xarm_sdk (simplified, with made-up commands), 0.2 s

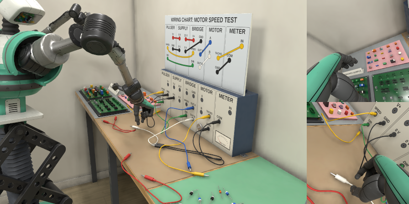R 439 -319 47, -3 10 -99, 98 19 -1, 8, tips 15 31 124, 15 63 125, 7 44 74, -10 40 66, -21 39 59. L 512 113 353, 0 0 -100, -100 0 0, 96, tips 15 12 123, 21 -106 124, 4 -106 125, -13 -107 122, -28 -104 102. Base. Camera -320 -1164 510, 67 67 -31, 70 -71 -1
right.set_servo_cartesian([439.5, -319.2, 47.4, -179.4, -5.8, 101.0])
right.set_gripper_position(68)
right.move_thumb(14.9, 30.6, 124.3)
right.move_index(15.2, 62.8, 125.4)
right.move_middle(6.6, 43.8, 74.1)
right.move_ring(-10.2, 40.3, 66.5)
right.move_little(-21.3, 39.4, 59.3)
left.set_servo_cartesian([511.7, 113.0, 353.3, -179.9, -0.2, -90.0])
left.set_gripper_position(850)
left.move_thumb(15.1, 12.0, 123.1)
left.move_index(21.1, -105.7, 124.2)
left.move_middle(4.0, -106.2, 125.3)
left.move_ring(-12.5, -106.9, 121.6)
left.move_little(-28.1, -104.4, 102.2)
base.move(0.0, 0.0, 0.0)

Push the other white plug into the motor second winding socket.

right.set_servo_cartesian([437.6, -303.2, 37.1, -179.4, -5.9, 100.9])
right.set_gripper_position(66)
right.move_thumb(15.2, 30.1, 124.3)
right.move_index(14.7, 63.4, 125.5)
right.move_middle(6.6, 43.8, 74.2)
right.move_ring(-10.3, 40.1, 66.0)
right.move_little(-21.0, 39.4, 59.4)
left.set_servo_cartesian([511.9, 112.8, 353.2, -179.9, -0.2, -90.0])
